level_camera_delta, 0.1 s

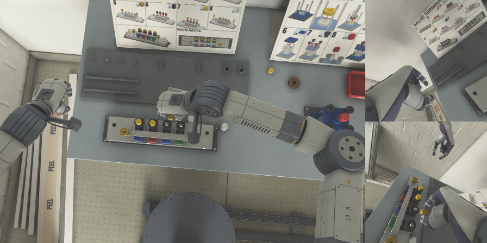R -25 937 164, -2 99 -13, -96 1 29, 7, tips 15 30 124, 16 60 126, 6 45 65, -10 42 58, -21 41 53. L -315 885 199, 0 100 0, -9 0 -100, 16, tips 15 -25 124, 15 -68 125, 6 -44 75, -10 -41 66, -21 -39 60. Camera 1078, 1 99 16, 100 -1 0

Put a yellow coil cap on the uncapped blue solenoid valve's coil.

R489505485499529501493t501513497i501489496m500500499r500501498l500501499 L500500500500500500501t500500500i500500500m500500500r500500499l500500500
